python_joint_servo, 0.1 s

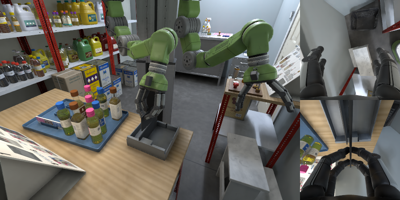R joints -43 5 47 56 17 -117 5, 530 86 154, 40 -14 -90, 31 95 -1, 0, tips 18 -5 146, 18 8 146, -18 8 146, -18 -6 146. L joints 40 -4 22 109 135 127 153, 421 485 172, 33 27 -91, -45 -80 -40, 126, tips 18 74 147, 18 -74 147, -18 -74 147, -18 74 147. Torso joints 818. Base. Camera 942 193 472, -83 -19 -52, -22 98 -1
right.servo_j([-0.744, 0.085, 0.826, 0.974, 0.292, -2.039, 0.090])
right.gripper.move(0.000)
right.move_thumb(0.018, -0.005, 0.146)
right.move_index(0.018, 0.008, 0.146)
right.move_middle(-0.018, 0.008, 0.146)
right.move_ring(-0.018, -0.006, 0.146)
left.servo_j([0.702, -0.078, 0.382, 1.911, 2.357, 2.221, 2.678])
left.gripper.move(0.126)
left.move_thumb(0.018, 0.074, 0.147)
left.move_index(0.018, -0.074, 0.147)
left.move_middle(-0.018, -0.074, 0.147)
left.move_ring(-0.018, 0.074, 0.147)
torso.move(0.818)
base.move(0.000, 0.000, 0.000)

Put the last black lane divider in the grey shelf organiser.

right.servo_j([-0.776, 0.162, 0.723, 0.909, 0.227, -1.894, 0.036])
right.move_thumb(0.018, 0.017, 0.133)
right.move_index(0.018, -0.022, 0.126)
right.move_middle(-0.018, -0.025, 0.126)
right.move_ring(-0.018, 0.027, 0.125)
left.servo_j([0.702, -0.079, 0.383, 1.912, 2.357, 2.222, 2.678])
